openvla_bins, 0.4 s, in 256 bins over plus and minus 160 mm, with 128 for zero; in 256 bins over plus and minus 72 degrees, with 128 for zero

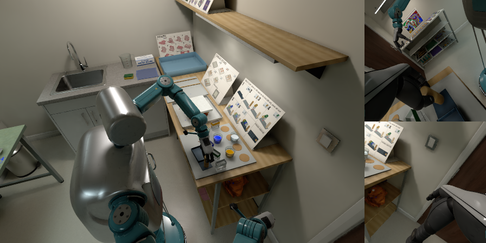R 294 400 737, -2 55 84, 96 -24 17, 71, tips 15 -12 123, 16 105 124, 6 43 74. L 133 207 1029, 7 75 66, -41 -58 71, 19, tips 14 -29 124, 20 -63 125, 3 -63 125. Base. Camera 1832, -6 -75 -66

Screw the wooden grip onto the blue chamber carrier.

128 128 128 128 128 128 188 128 128 128 128 128 128 128 128 128 127 128 129 132 175 171 12 128 128 128 128 128 128 128 128 128 128 128 128
